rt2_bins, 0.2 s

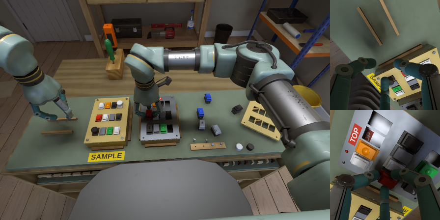R 481 34 86, 5 0 -100, -100 0 -5, 27, tips 0 -21 146, 19 10 146, -20 11 146. L 446 325 148, 0 0 -100, 100 -1 0, 37, tips 0 27 146, 23 -14 147, -23 -14 147. Base. Head -4 52. Camera 101 -3 581, 61 -4 -79, -7 -100 0

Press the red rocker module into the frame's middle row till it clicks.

0 128 128 130 128 128 128 192 128 127 128 129 129 128 127 129 128 128 128 128 128 128 128 188 128 128 128 128 128 128 128 128 128 128 128 128 128 128
